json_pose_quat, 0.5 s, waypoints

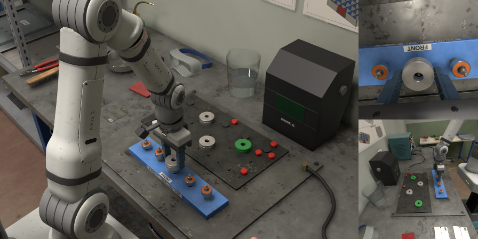R 407 66 979, 0 0 -100, 11 99 0, 49. Base. Camera -208 -612 1823, 55 57 -61, 69 -72 -5
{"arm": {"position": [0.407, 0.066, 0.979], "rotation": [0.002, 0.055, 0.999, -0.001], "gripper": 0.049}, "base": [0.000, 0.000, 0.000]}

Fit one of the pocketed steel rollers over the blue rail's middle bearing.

{"arm": {"position": [0.408, 0.066, 0.959], "rotation": [0.004, 0.055, 0.998, 0.000], "gripper": 0.035}}
